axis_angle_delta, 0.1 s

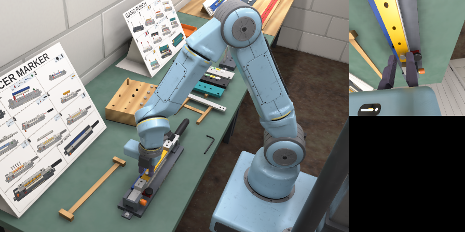R 394 216 932, -1 1 -100, -100 -2 1, 21. Base. Camera 85 862 1717, 28 -73 -62, -90 -42 9

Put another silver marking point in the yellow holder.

position: 0.1 -0.3 0.9
